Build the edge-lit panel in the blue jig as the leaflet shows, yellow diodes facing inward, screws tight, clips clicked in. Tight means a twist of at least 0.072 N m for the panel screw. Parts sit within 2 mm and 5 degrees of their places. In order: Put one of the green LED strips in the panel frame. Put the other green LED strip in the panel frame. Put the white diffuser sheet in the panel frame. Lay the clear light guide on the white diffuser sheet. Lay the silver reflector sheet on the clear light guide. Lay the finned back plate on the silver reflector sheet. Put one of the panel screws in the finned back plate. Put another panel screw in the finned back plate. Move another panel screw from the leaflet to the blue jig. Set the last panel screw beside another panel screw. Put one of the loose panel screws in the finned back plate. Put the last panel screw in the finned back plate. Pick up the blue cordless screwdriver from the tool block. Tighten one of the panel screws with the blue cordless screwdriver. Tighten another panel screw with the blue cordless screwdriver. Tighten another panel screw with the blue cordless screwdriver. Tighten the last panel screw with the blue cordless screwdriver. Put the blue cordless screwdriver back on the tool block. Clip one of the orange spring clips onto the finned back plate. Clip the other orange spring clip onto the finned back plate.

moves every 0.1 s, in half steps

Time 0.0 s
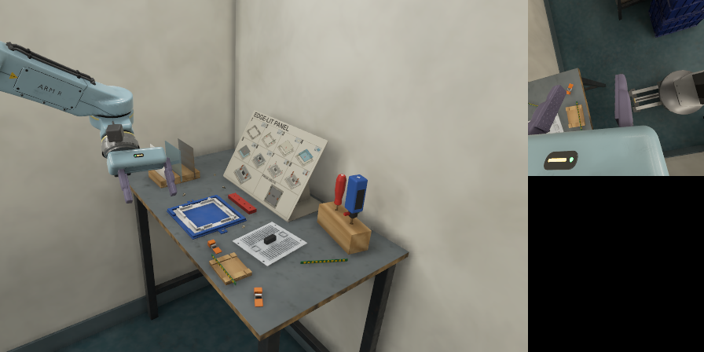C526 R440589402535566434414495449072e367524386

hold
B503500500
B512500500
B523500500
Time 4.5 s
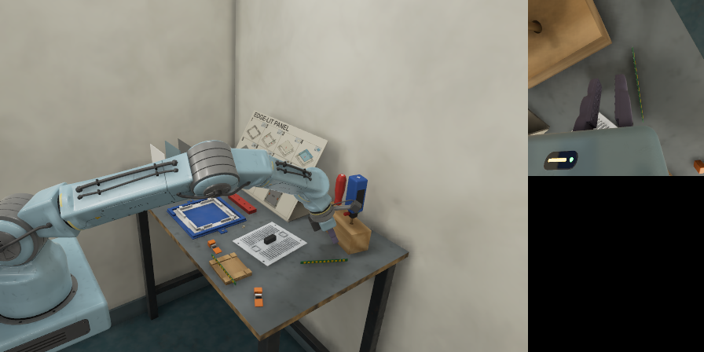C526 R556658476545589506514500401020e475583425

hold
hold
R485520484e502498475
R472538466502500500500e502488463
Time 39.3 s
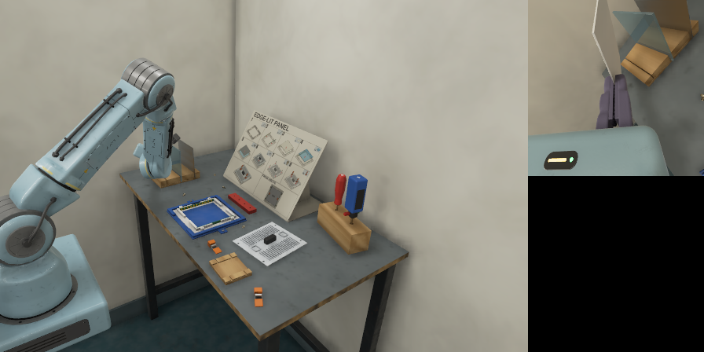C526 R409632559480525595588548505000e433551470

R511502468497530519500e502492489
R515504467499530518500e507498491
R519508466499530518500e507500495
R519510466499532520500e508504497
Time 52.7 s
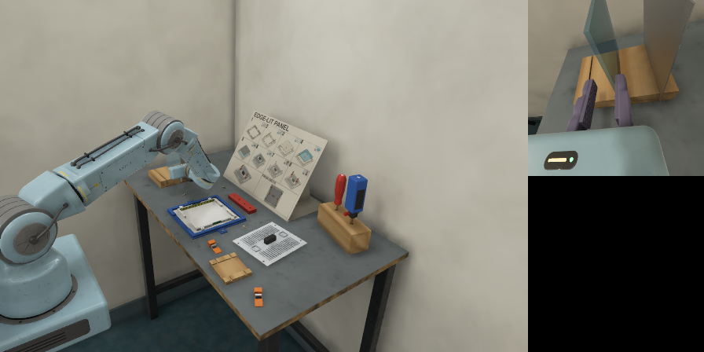C526 R421653587440520577579500562026e432587492

hold
hold
hold
hold
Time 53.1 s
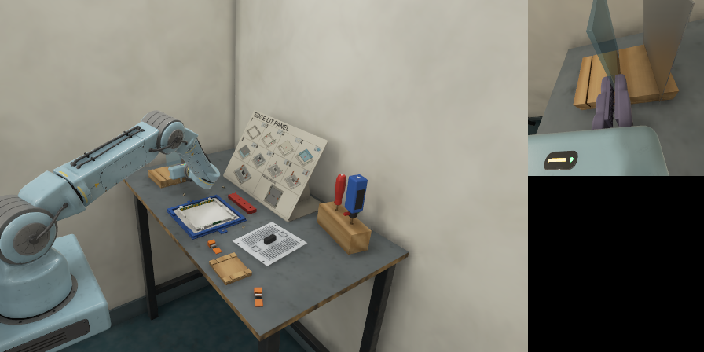C526 R421653587440520577579500562003e432587492

hold
hold
hold
R500494500
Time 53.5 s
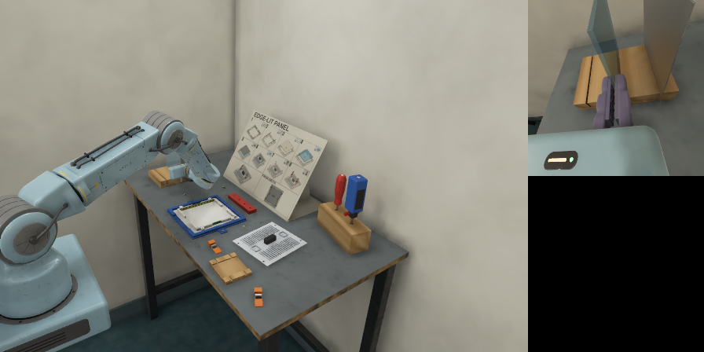C526 R421653587440520577579500562003e432587492

R500474500
R500452500500502500500
R500458500497506505500
R500476500491510510500
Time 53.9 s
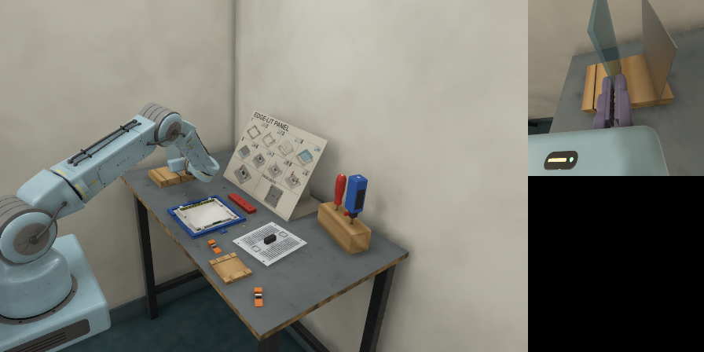C526 R421646587441521578580501560003e431581491

R501482496489516516500
R501476492487522520500
R500478486488526522500
R499480482488526522500
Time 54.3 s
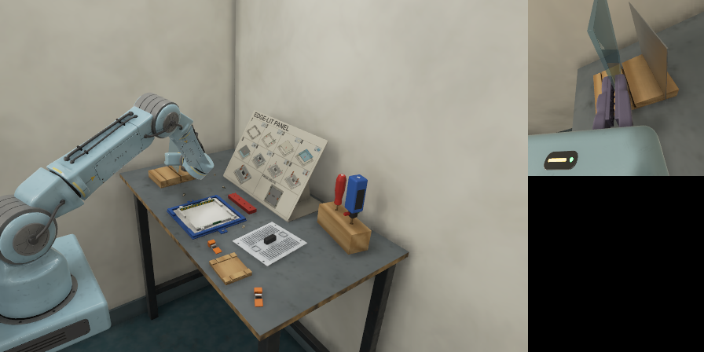C526 R421642585451521584587518546003e431573488

R498482476490528522500
R498484474490528524500
R497486472492526524500
R501488467494526523500
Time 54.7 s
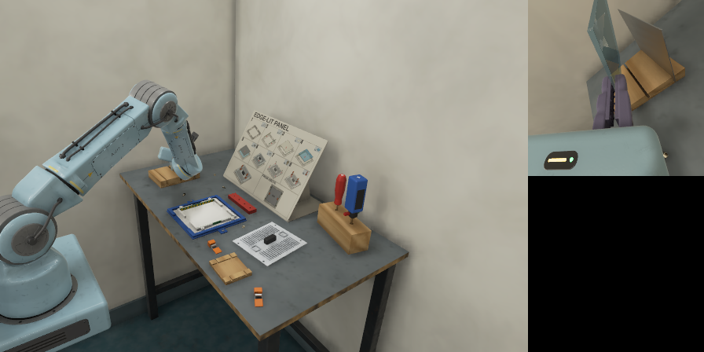C526 R421639580465521591589537526003e431565483

R502490465494528523500
R502494463496528523500
R502494463498528523500
R504496461498528523500
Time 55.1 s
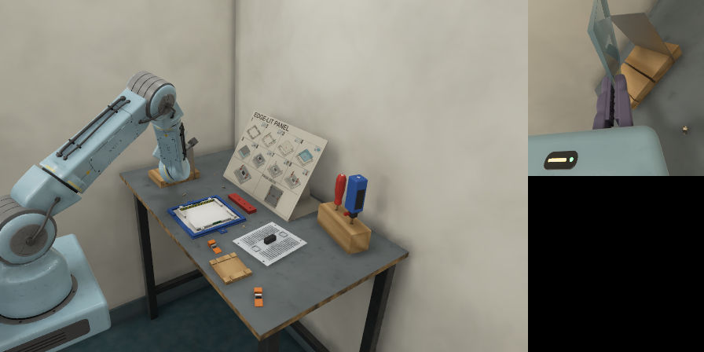C526 R421637572482519596585553505003e431559479

R504498461498528523500
R507502458498528523500
R511504456500530522500
R511506456502530522500
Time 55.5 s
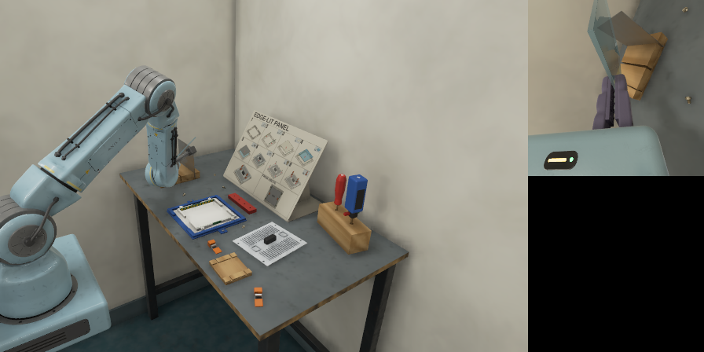C526 R423637562500519598573567487003e432556475

R511508456502528522500
R515510455502528524500
R515512455504528524500
R517516455504528524500
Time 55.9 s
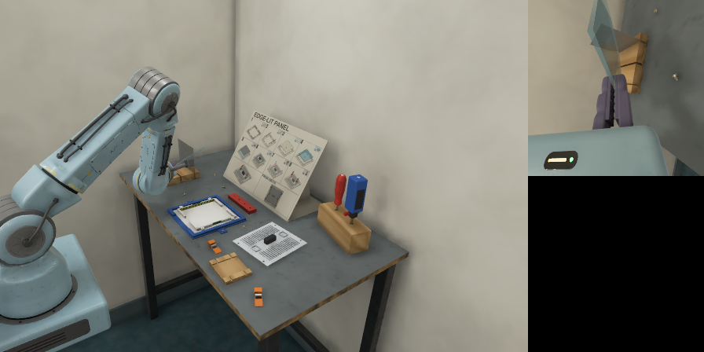C526 R426639552517519597556579474003e435557473

R517516455506528521500e531522491
R519516454508528521500
R521520454508528523500
R522522452508528525500
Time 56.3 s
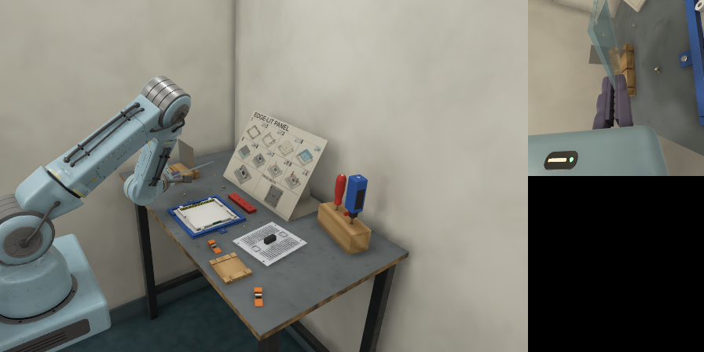C526 R430643542534519592535588468003e442562471

R523522454510526523500
R525524453510526523500e544548484
R525526455512526522500
R527528455514526524500
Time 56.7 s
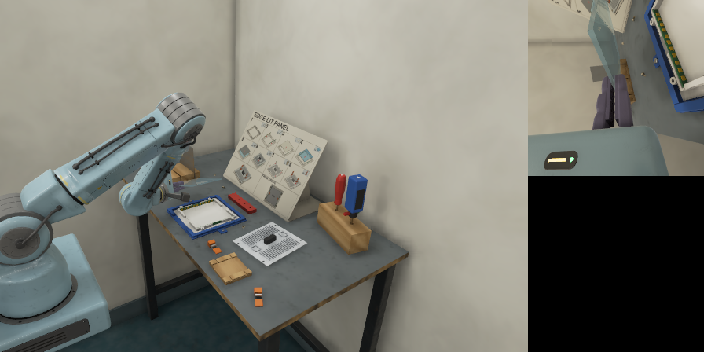C526 R435648532548520585513595470003e451571468

R525528455516524524500
R525526455516524522500
R525528457518524521500e549572465
R522526462520520521500e546574462
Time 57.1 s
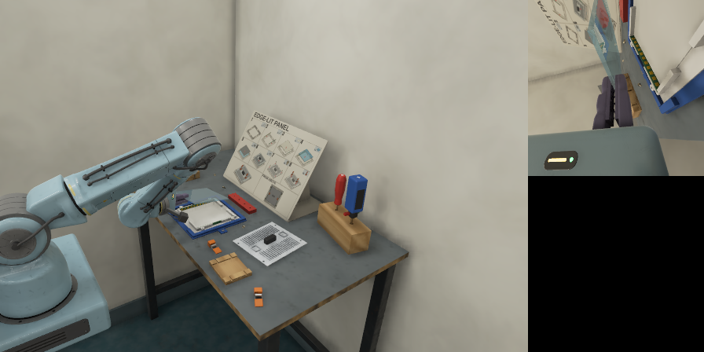C526 R441654522560520578491598482003e462585462

R517520469517516517500e535560468
R510512478512510510500e524542476
R506506489507506505500
hold
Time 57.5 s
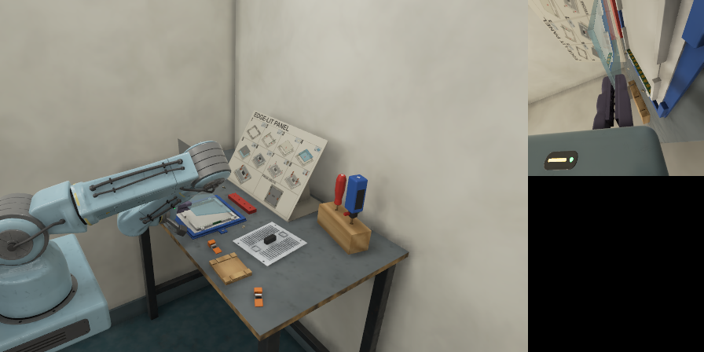C526 R444658517565519574481598492003e467595456

hold
hold
R498510502
R499522504498500498500
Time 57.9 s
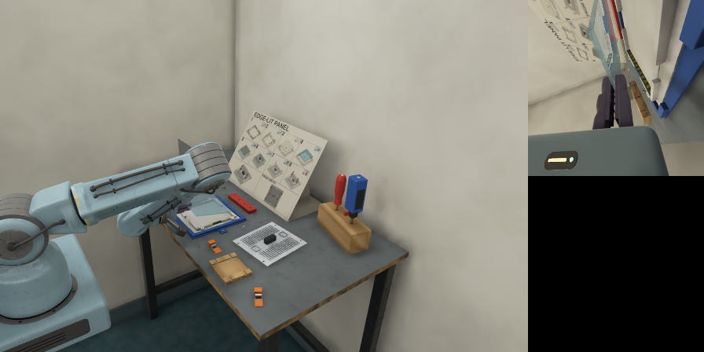C526 R443658517565519574480598493003e467596456

R500524502
R502516500
R506508499
R510504498
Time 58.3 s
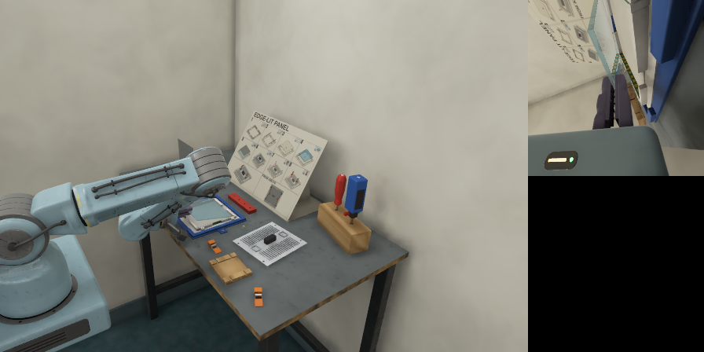C526 R444662518565519574481598492003e467598457

R508506497497498496500
R502508500493498495500
R498506502495498495500
hold
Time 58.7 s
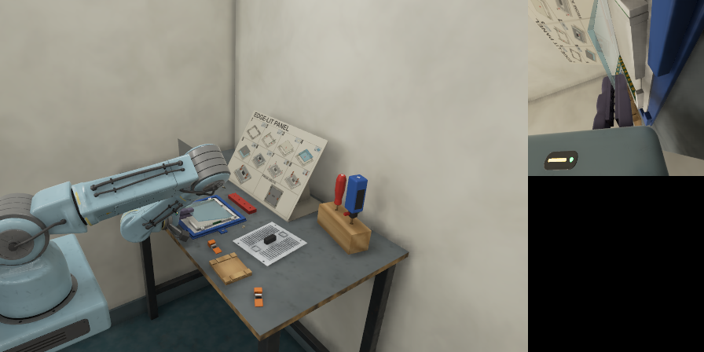C526 R445664518565519574484598488003e466597458

hold
R500498500500500500500
R500500500500500500540
R500500500500500500540
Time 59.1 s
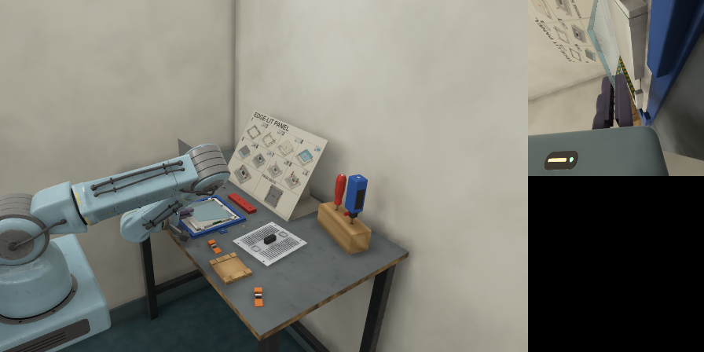C526 R445664518564519574484598488007e466597458

R500500500500500500540
R500500500500500500531
hold
hold
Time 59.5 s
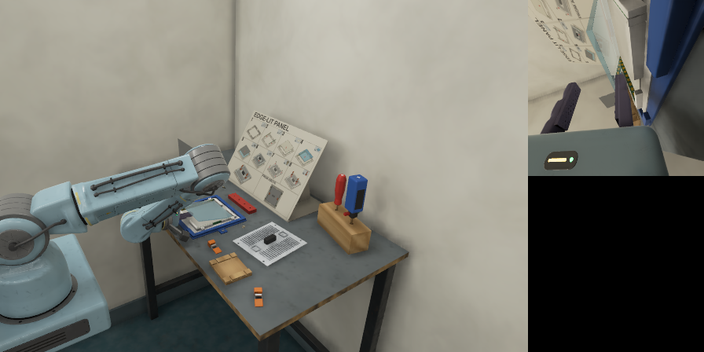C526 R445664518564520574484598488050e466597458

R500500500498500502500
R500502500493500509500
R498504500487500516500
R498506500483500521500e491448495
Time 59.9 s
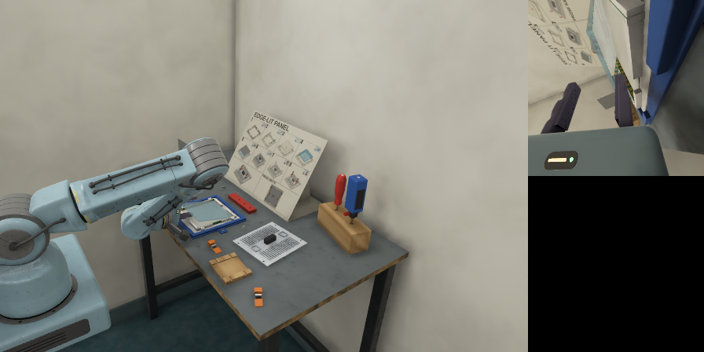C526 R445664518563527573478596483050e465592459

R500504500484500523500
R500504498484500523500
R498504498484500523500
R496506499482500525500e491452483
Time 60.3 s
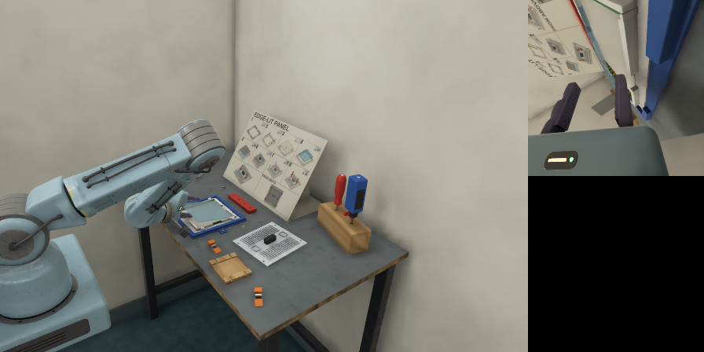C526 R444665517556547568462588471050e463581457

R498506498480500528500
R498506498478500528500e492454477
R496506499480500526500
R496506499482500523500
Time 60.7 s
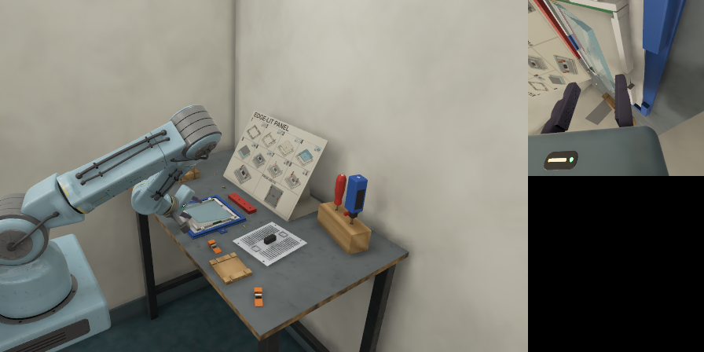C526 R444667517545566559446574459050e461572453

R496504499485500521500
R498502498487500518500
R498502498489500516500e494482489
R495504497487500518500
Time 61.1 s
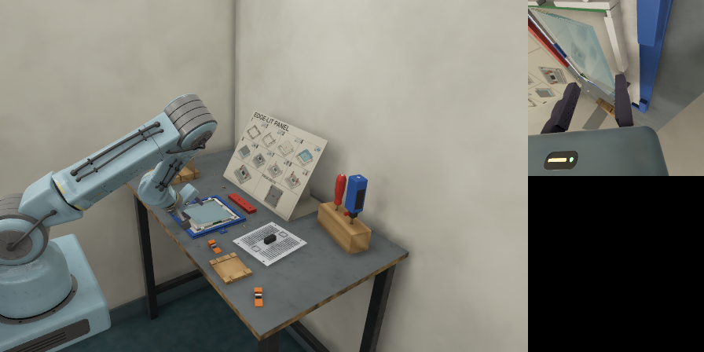C526 R443668517535578552437561452050e459566450

R495506495483500521500
R495502495483500521500
R495500497487500518500e486476500
R495498495492500513500
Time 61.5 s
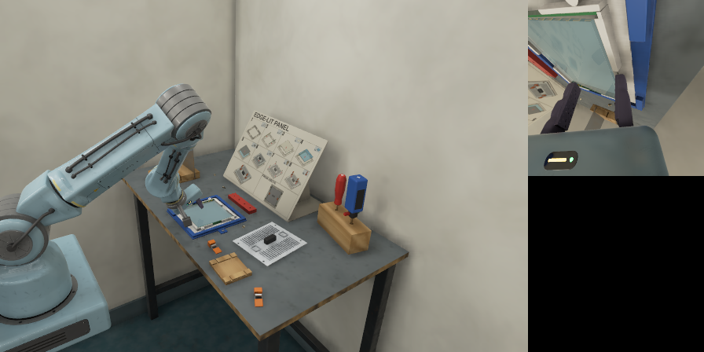C526 R442668516523588542428545446050e456560450

R493498497495500507500
R495498497
hold
hold
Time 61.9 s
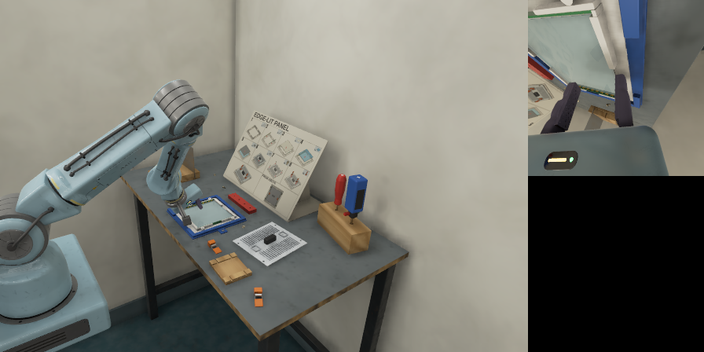C526 R441668515520589541427541445050e455559450

hold
R498486498500500500476
R498472498502500498500
R500476500504494489500
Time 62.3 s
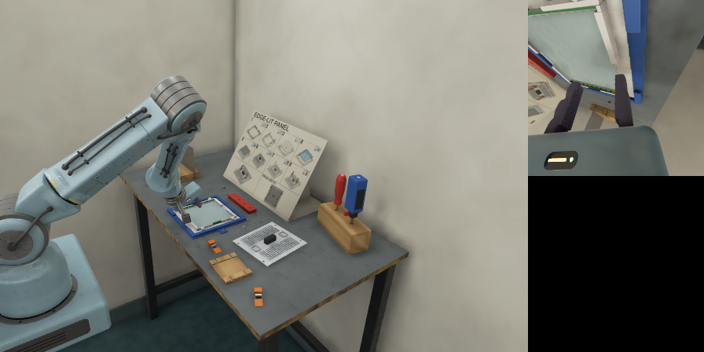C526 R441666515520589541427541445046e453556449

R502488502509488480500e509508492
R503492506512484474500e516520497
R503494508513484469500e513520504
R501494508511482470500e510522509
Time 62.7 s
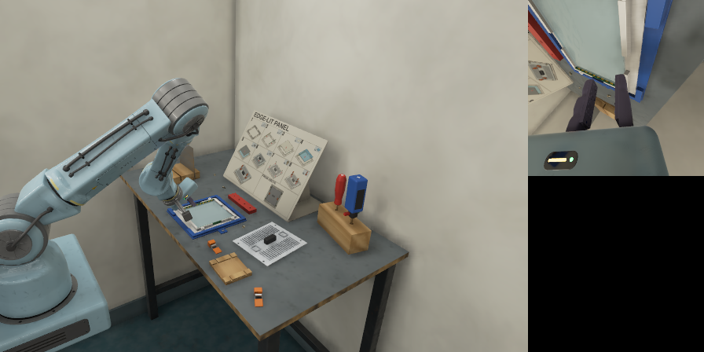C526 R441663516531581550443558442026e455558449

R501494508511480470500
R502494512511480468500
R500498514511480468500
R501498516509480468500e505526519
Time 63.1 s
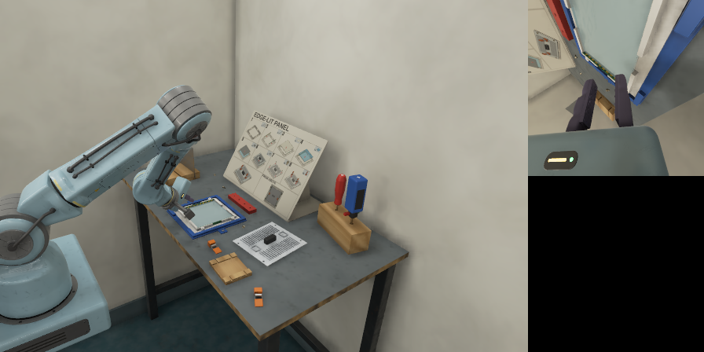C526 R441662518540568562467574441026e456562452

R500498514507480470500e509526515
R501496518507478470500
R499498520507478470500
R500498522507478470500
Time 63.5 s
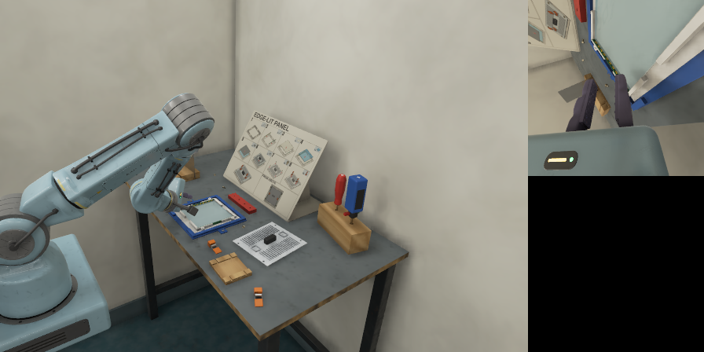C526 R441661522543554572494581442026e457567456

R500498522507476470500
R500498524507476470500
R502500526505476471500e504520511
R501500528503476471500e502518512
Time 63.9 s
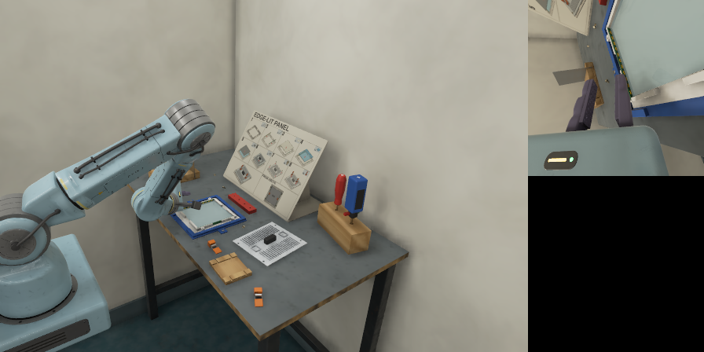C526 R441661528540541582523582448026e457572460

R499500529504476473500
R499498533505474471500
R502498534504474473500
R502498536504474473500
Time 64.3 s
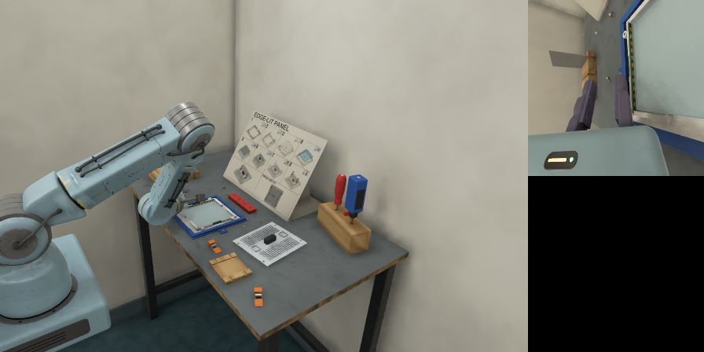C526 R441660534531531590549576457026e456574463

R500498536504474473500
R500498538502472475500
R500496538502472475500
R501496540502472475500e490500514
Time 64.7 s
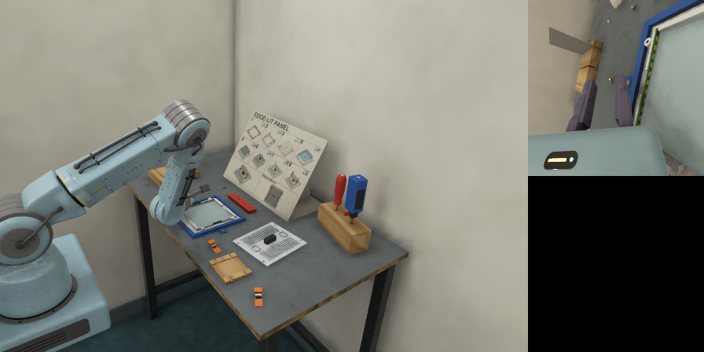C526 R441660543518524595570565471026e453574467

R503496542502472475500
R503494544502470477500
R501494544502470477500
R503492544502470477500
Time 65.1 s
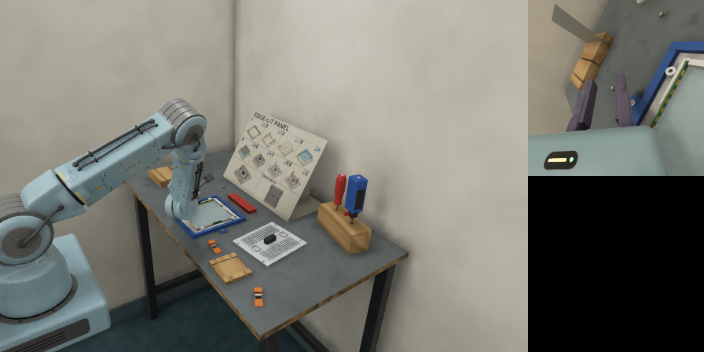C526 R442659552500521598585551489026e450574471

R504492546503468479500
R504490548503468479500
R504490548503468479500
R506488546505470479500
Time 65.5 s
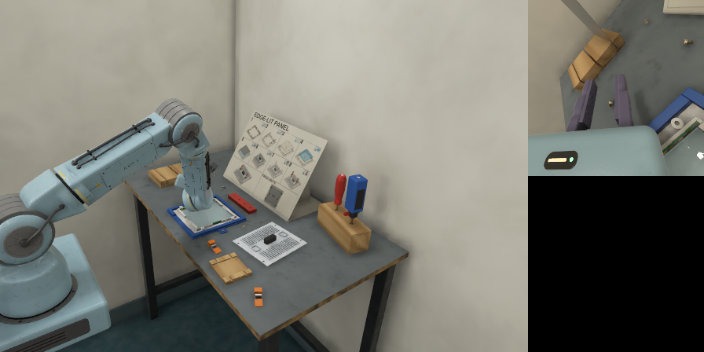C526 R443656563481520596593536511026e447575475

R506488546505468481500
R506488548505468481500
R506486546507468481500
R506486546509468480500
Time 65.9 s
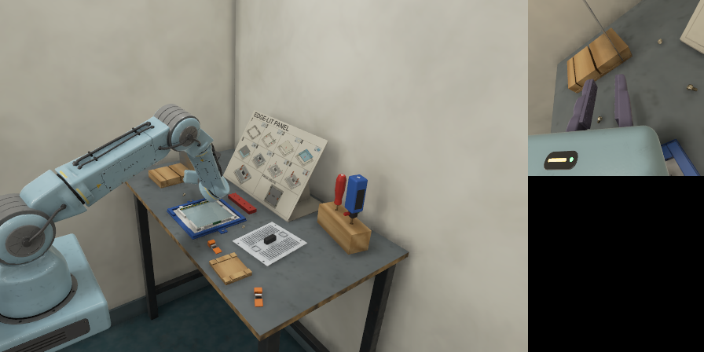C526 R444654573461520590591521535026e445580480

R507486543509470480500
R507486541509470482500
R506486537511470482500
R507490529509476484500
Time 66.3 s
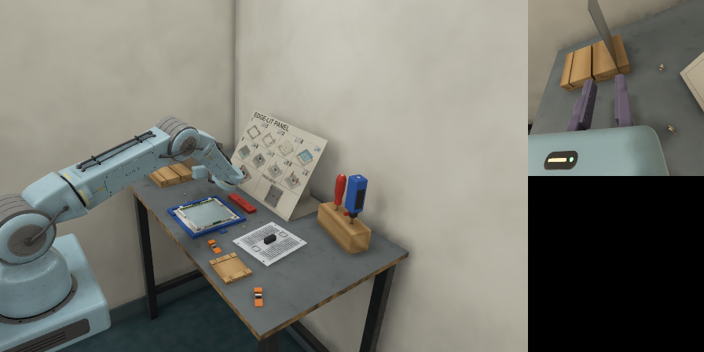C526 R446651582444521580583505556026e443590485

R503492520507484491500
R501496508505492495500
R500500502
hold
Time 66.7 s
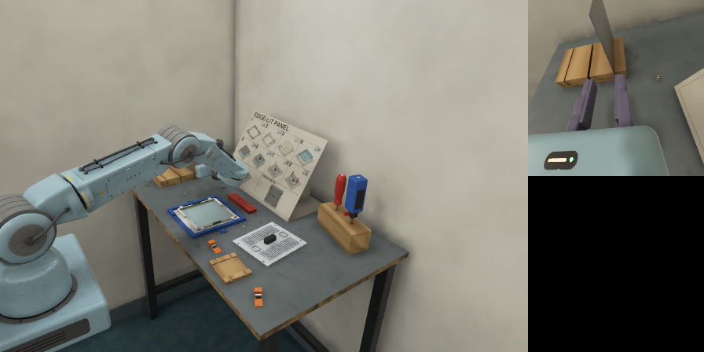C526 R446650585439521577578499562026e443595487

hold
R479508518500502500500
R459516535502502498500
R452518541
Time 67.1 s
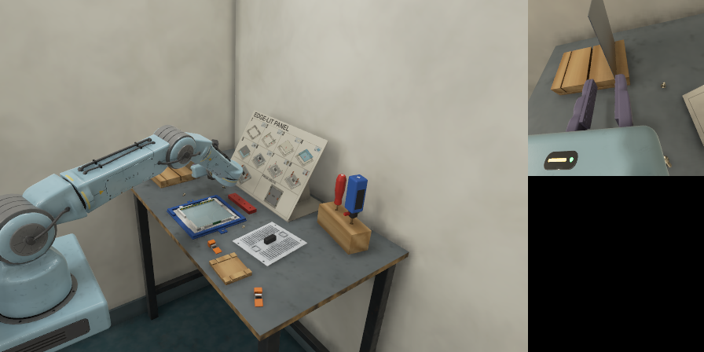C526 R440652589440521577579498562026e440596489

R461512535502502498500
R467506532
R472502527
R480500516
